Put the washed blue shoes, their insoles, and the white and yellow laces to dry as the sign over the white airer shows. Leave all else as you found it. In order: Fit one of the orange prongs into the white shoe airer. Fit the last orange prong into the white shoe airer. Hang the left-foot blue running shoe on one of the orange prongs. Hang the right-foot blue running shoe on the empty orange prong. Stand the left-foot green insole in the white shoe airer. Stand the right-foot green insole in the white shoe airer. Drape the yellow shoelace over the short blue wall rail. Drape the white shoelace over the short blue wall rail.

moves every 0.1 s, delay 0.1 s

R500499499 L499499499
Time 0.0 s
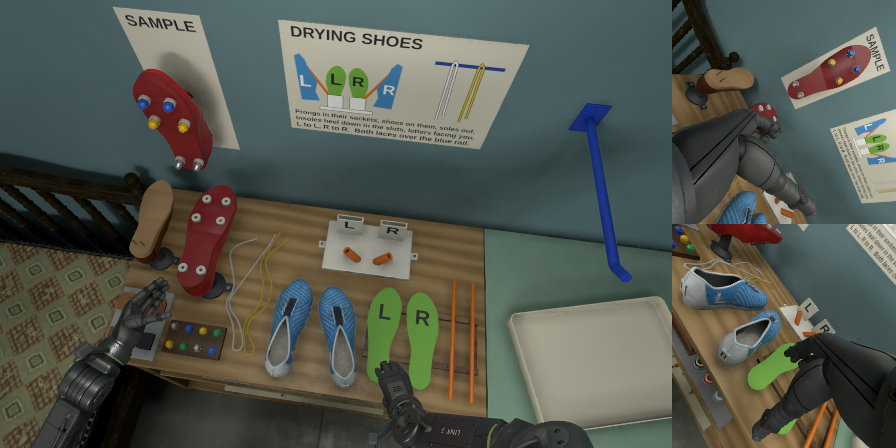C562 R527757279500600500478500597081t513490603i518589604m503590605r489590602l476588586e566648243 L412714319587488548542463417081t513510603i518411604m503411605r489410602l476412586e352739216

hold
R500500501500499499500
R501501503501498497500e502504500
R502503506501497495500e503508500
R502504510502495493500e505511499
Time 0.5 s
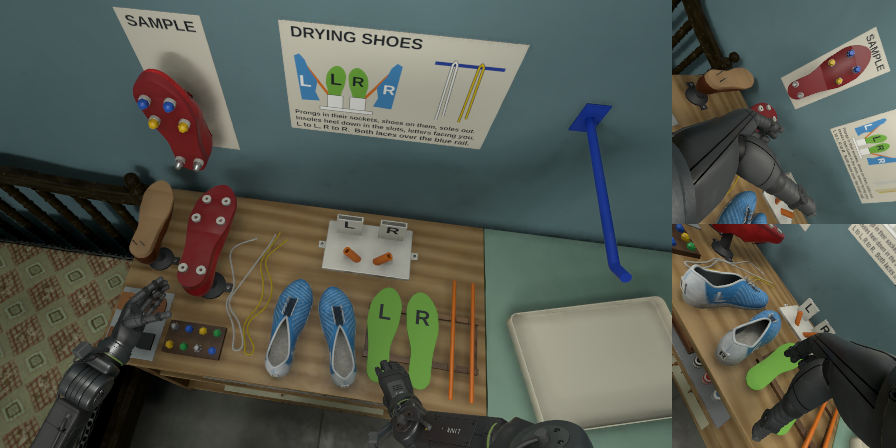C562 R528758281503600500476500597081t513490603i518589604m503590605r489590602l476588586e566649243 L412714319587488548542463417081t513510603i518411604m503411605r489410602l476412586e352739216

R503505513501494491500e506513500 L500500498
R503506516501492489500e507516500
R503507517500491488500e507519501
R502507518499489487500e507522501
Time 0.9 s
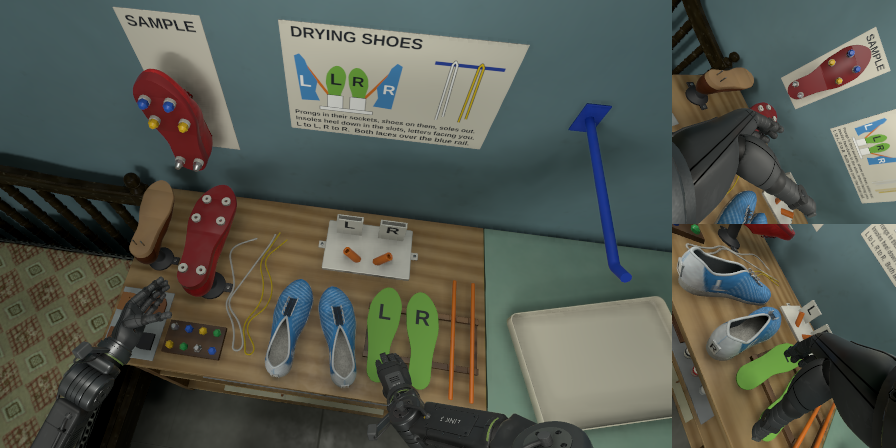C562 R529759285513599502469502595081t513490603i518589604m503590605r489590602l476588586e568652243 L412714319587488548542463417081t513510603i518411604m503411605r489410602l476412586e352739216

R500507520498487487500e507523502
R497506521497485488500e507526501
R494505521496483489500e507529500
R491503521495481490500e506530501
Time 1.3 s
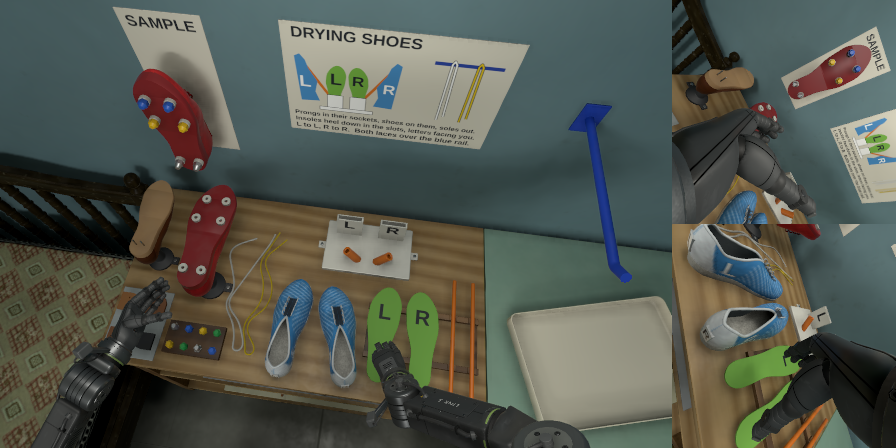C562 R530762292527596502456510589081t513490603i518589604m503590605r489590602l476588586e570660243 L412714319587488548542463417081t513510603i518411604m503411605r489410602l476412586e352739216

R486502520495478492500e505532502
R481499520494476495500e504534502
R477496520495474499500e503534501
R473493520496472503500
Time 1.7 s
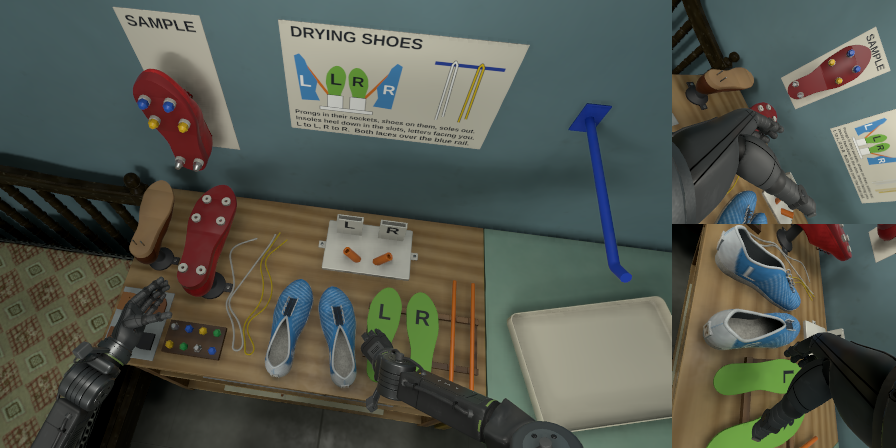C562 R524763301534594504433521571081t513490603i518589604m503590605r489590602l476588586e572673244 L412714319587488548542463417081t513510603i518411604m503411605r489410602l476412586e352740216

R469489519498470506500
R466484519501469509500
R464480520504469511500
R463475520508470514500
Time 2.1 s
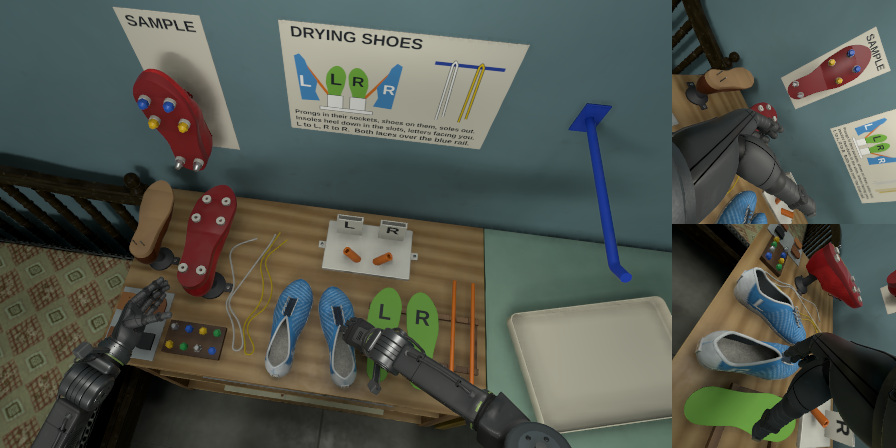C562 R513758308523596513411515543081t513490603i518589604m503590605r489590602l476588586e572684245 L412714319587488548542463417081t513510603i518411604m503411605r489410602l476412586e352740216

R464472520511472515500e495529504
R467469519513474516500e495528502
R470468518515476517500e494528502
R474467517516479517500e494523503
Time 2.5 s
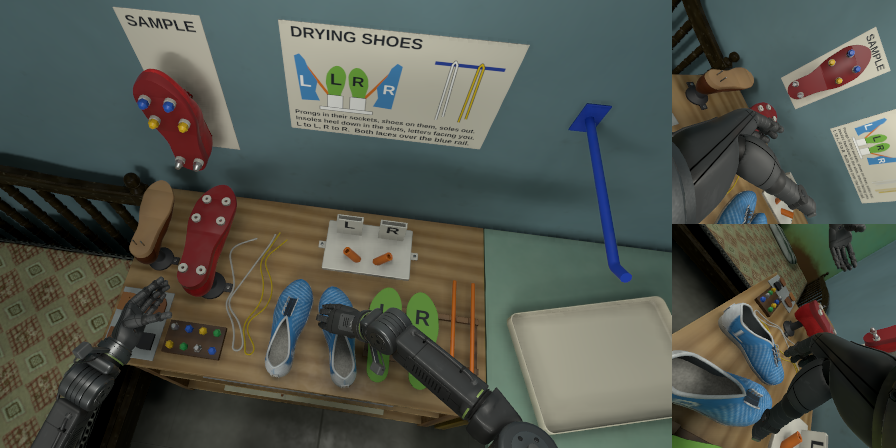C562 R501748316498595530401494513081t513490603i518589604m503590605r489590602l476588586e571693246 L412714319587488548542463417081t513510603i518411604m503411605r489410602l476412586e352739216

R477468516517482515500e494521503
R481470514516486513500e495516503
R485474511514489511500e495514503
R489478508511492509500e496511502
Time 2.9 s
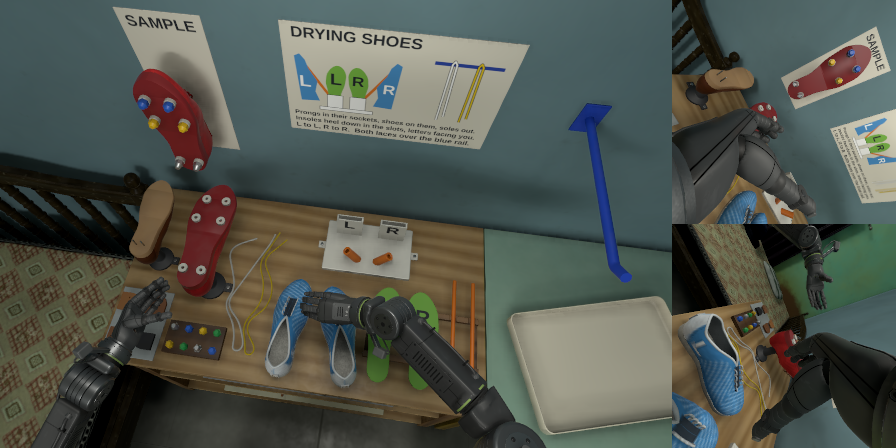C562 R493738322476586544403477492081t513490603i518589604m503590605r489590602l476588586e569699247 L412714319587488548542463417081t513510603i518411604m503411605r489410602l476412586e352739216

R493484505508494507500e497509501
R496490502505497504500
hold
R499498499501500501500
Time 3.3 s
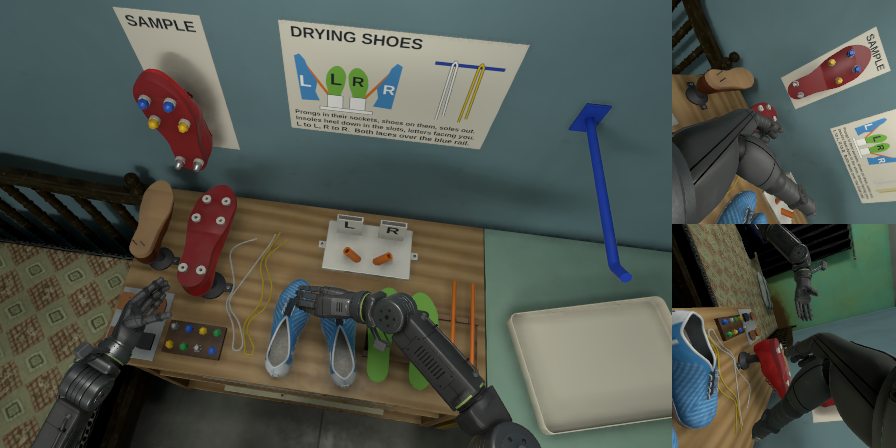C562 R491733324468581549405472485081t513490603i518589604m503590605r489590602l476588586e568701247 L412714319587488548542463417081t513510603i518411604m503411605r489410602l476412586e352739216

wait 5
R499499498
hold
hold
R500499498
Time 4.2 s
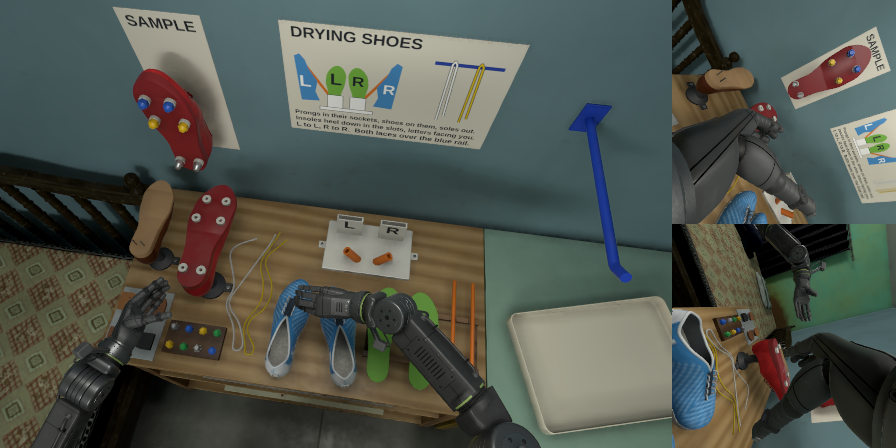C562 R491733324468581549405471485081t513490603i518589604m503590605r489590602l476588586e568701247 L412714319587488548542463417081t513510603i518411604m503411605r489410602l476412586e352739216

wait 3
B501498498
B504490489
B508477476
B513464462
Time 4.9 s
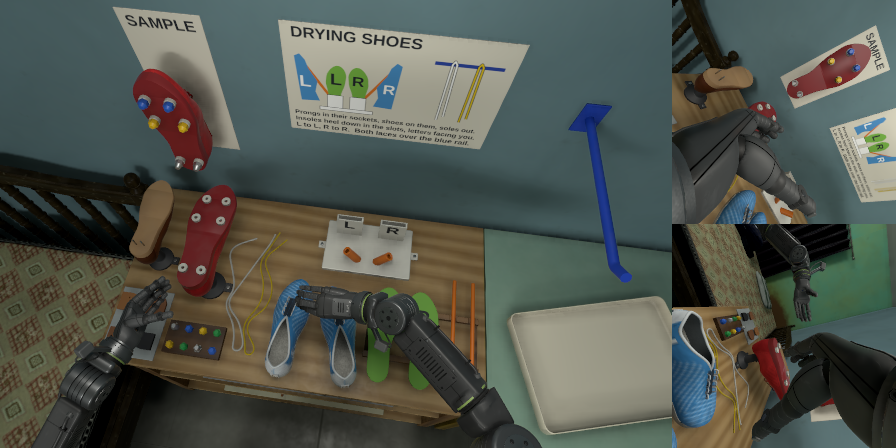C562 R493733323469581550405472486081t513490603i518589604m503590605r489590602l476588586e570701246 L414714320587488547540463416081t513510603i518411604m503411605r489410602l476412586e354739218

B516453450
B519446442
B519442439
B519443439
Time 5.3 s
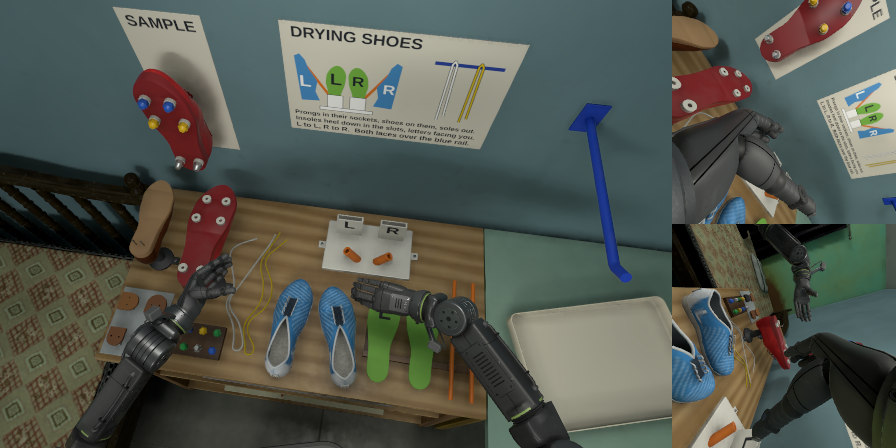C562 R534733327477581554404471502081t513490603i518589604m503590605r489590602l476588586e601701237 L455714336594488533527463411081t513510603i518411604m503411605r489410602l476412586e383739248

R498498496 B518447443
B516454451
B512464462
B508477475
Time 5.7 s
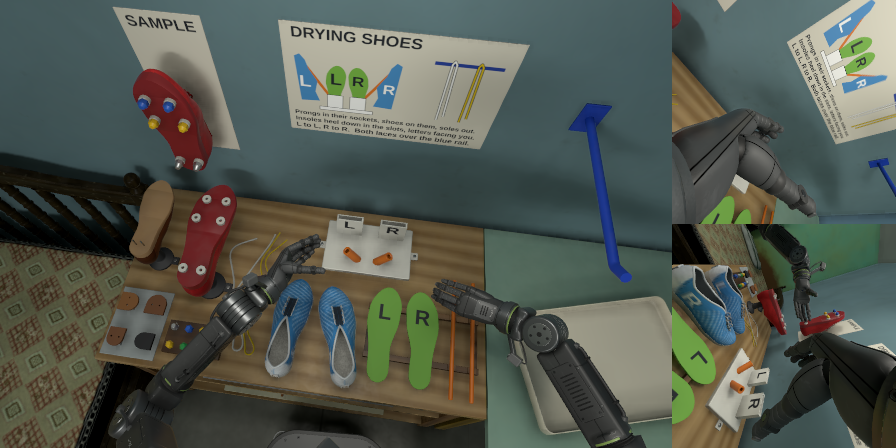C562 R574733324485581557406471517081t513490603i518589604m503590605r489590602l476588586e624700225 L498714345598488518512463408081t513510603i518411604m503411605r489410602l476412586e410739268

B504490489
hold
hold
hold
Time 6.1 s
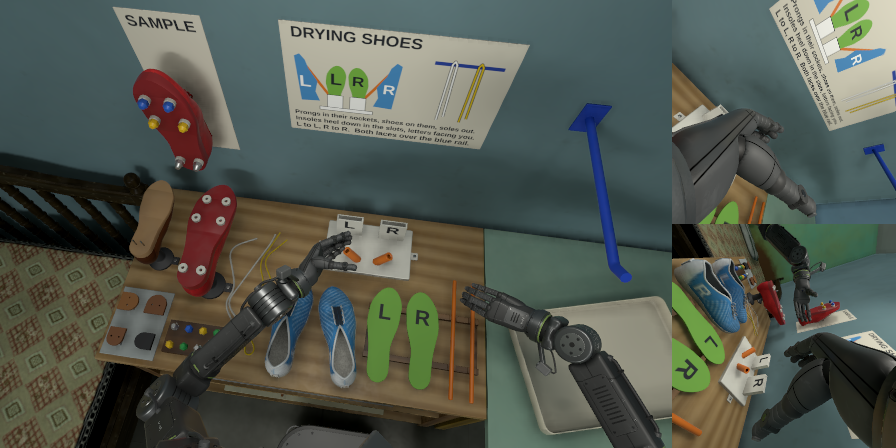C562 R581733322487581557406471519081t513490603i518589604m503590605r489590602l476588586e627700223 L505714345598488515509464407081t513510603i518411604m503411605r489410602l476412586e413739270

hold
hold
hold
hold
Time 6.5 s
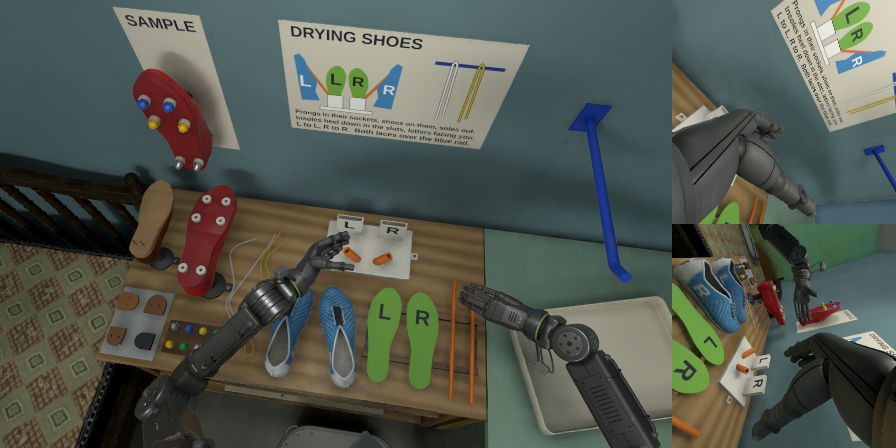C562 R581733322487581557406471520081t513490603i518589604m503590605r489590602l476588586e627701223 L506714346598488515510463407081t513510603i518411604m503411605r489410602l476412586e414739270

hold
hold
hold
hold
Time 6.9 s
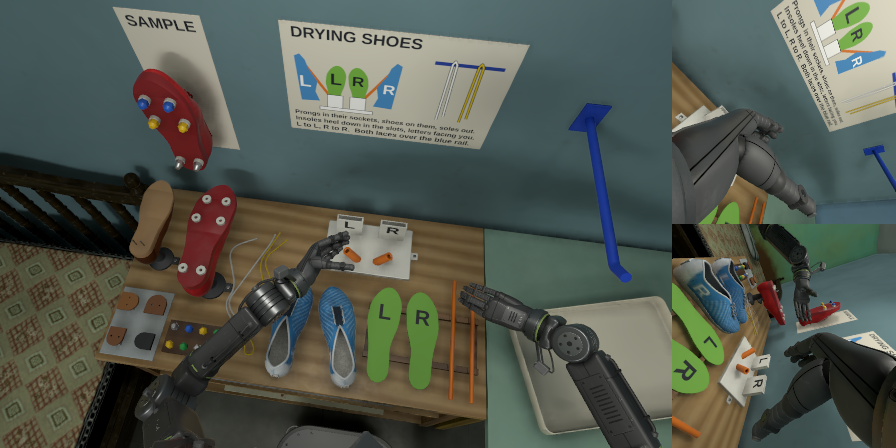C562 R581733322487581557406471520081t513490603i518589604m503590605r489590602l476588586e627701223 L506714346598488515510463407081t513510603i518411604m503411605r489410602l476412586e414739270

R499501499 L499502499
R499508499e500509501 L499508499e500508501
R499517499e500519501 L499517499e500517501
R499526499e499527500 L499526499e500525500
